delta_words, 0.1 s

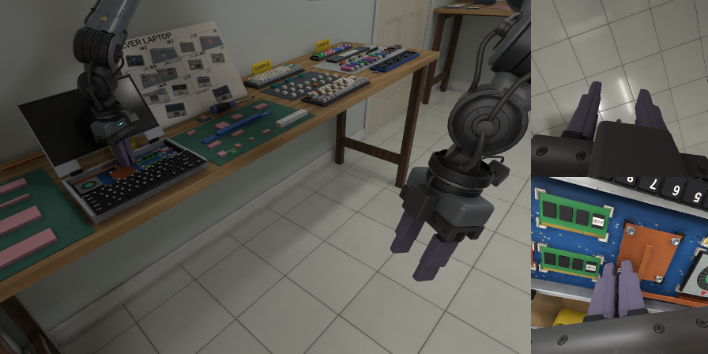R -406 418 760, 0 100 0, -38 0 -93, 7. L 179 369 326, -25 97 -7, -26 0 97, 43. Base. Camera 446, -5 55 83, 100 8 0

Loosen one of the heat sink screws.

R down 2 tipaway 0 close 7 L right 0
